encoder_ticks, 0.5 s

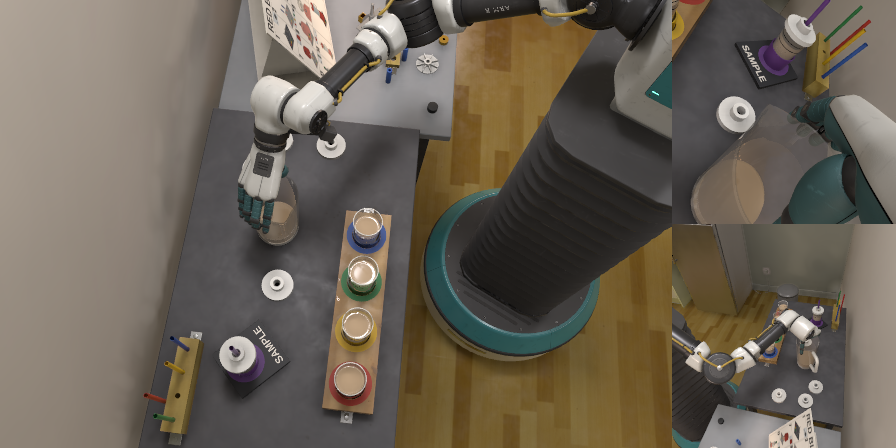R joints 10 55 85 68 -62 -23, 464 -522 163, 0 -1 -100, 96 27 0, 96, tips 14 -18 121, 21 112 122, 4 107 125, -12 104 122, -28 101 104. Torso joints 444. Base. Camera 791 -155 1275, -30 -20 -93, -56 83 0
2157,2677,3015,2818,1341,1792,96,14,-18,121,21,112,122,4,107,125,-12,104,122,-28,101,104,444,0,0,2048

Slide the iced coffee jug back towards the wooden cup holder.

2121,2679,3046,2768,1379,1890,96,17,-4,126,20,102,125,4,106,125,-12,103,122,-28,101,104,444,0,0,2048
